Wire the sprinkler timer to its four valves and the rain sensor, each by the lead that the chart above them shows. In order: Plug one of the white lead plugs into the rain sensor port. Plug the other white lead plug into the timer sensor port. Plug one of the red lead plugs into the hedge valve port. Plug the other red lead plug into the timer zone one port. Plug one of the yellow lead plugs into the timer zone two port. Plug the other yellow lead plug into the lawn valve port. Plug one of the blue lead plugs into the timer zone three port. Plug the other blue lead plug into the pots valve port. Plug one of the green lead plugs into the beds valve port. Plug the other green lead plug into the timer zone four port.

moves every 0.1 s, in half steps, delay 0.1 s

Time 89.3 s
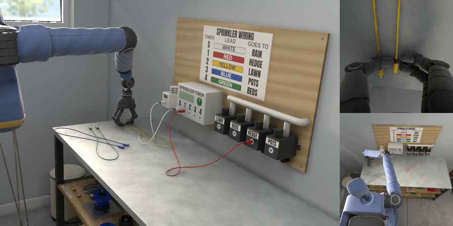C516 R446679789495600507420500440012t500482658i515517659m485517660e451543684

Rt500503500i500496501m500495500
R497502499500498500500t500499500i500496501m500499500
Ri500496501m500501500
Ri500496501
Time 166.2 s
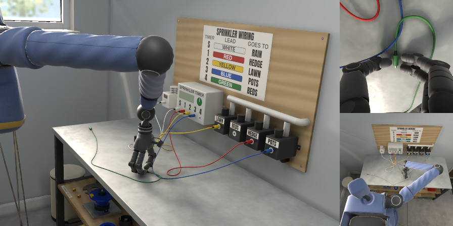C516 R483678628500600500450500413021t500477659i515521660m485521660e489539534

hold
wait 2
R505496497502496504500
R514496493504494507500
R518496491506492508500
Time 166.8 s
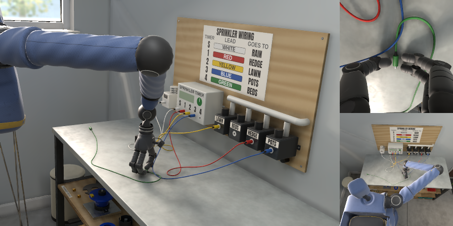C516 R484678627497600501452500412021t500477659i515521660m485521660e488539532

R517498494506492508500
R511502495504496507500e495498487
R505504497t500505500i500496500m500496500e499500498
R501504502t500506500i500495500m500495500
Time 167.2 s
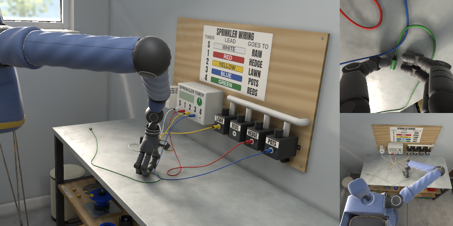C516 R487678626492600504455500411019t500478659i515520660m485520660e487539529

R496502502500498500500m500495500
R496500500t500504500i500496501m500495500
R497500499t500503500i500496501m500495500
Rt500499500i500496501m500495500
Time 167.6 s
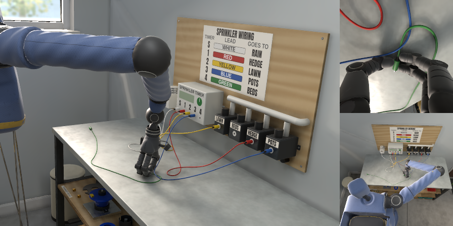C516 R487679626492600504456500410008t500484659i515515659m485515661e487539529

Rt500502498i500499499m500497498
Rt500510494i500493497m500492495
Rt500517490i500489494m500487492
Rt500517489i500487493m500486492
